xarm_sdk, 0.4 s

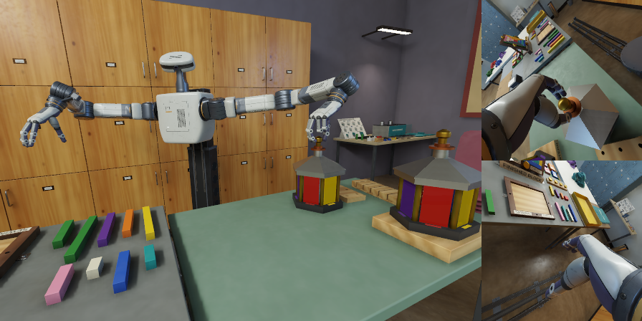R 602 -270 282, 0 0 -100, 100 0 0, 96, tips 15 -12 123, 21 106 124, 4 106 125, -13 107 122, -28 104 102. L 261 730 261, 0 0 -100, -68 74 0, 37, tips 15 -21 125, 24 -72 125, 6 -73 126, -10 -41 63, -22 -40 56. Base. Camera 1164 759 368, -91 -35 -21, -35 94 -4
right.set_servo_cartesian([602.3, -270.1, 281.9, -179.9, 0.0, 90.0])
right.set_gripper_position(850)
right.move_thumb(15.0, -12.0, 123.1)
right.move_index(21.1, 105.6, 124.2)
right.move_middle(4.0, 106.3, 125.3)
right.move_ring(-12.5, 106.7, 121.6)
right.move_little(-28.1, 104.4, 102.2)
left.set_servo_cartesian([261.2, 730.5, 261.0, 179.8, 0.0, -137.5])
left.set_gripper_position(326)
left.move_thumb(14.9, -20.9, 124.6)
left.move_index(23.9, -72.4, 125.2)
left.move_middle(6.5, -72.9, 125.8)
left.move_ring(-10.2, -40.8, 62.8)
left.move_little(-22.2, -40.1, 56.0)
base.move(0.0, 0.0, 0.0)

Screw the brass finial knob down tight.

right.set_servo_cartesian([601.1, -270.5, 282.6, -180.0, 0.0, 90.0])
left.set_servo_cartesian([259.6, 729.4, 262.5, 180.1, 0.3, -87.8])
left.set_gripper_position(324)
left.move_thumb(15.3, -20.8, 124.6)
left.move_index(23.8, -72.6, 125.2)
left.move_middle(6.5, -71.9, 124.8)
left.move_ring(-10.2, -41.1, 65.6)
left.move_little(-21.1, -39.9, 59.1)
base.move(-0.1, 0.2, 0.0)
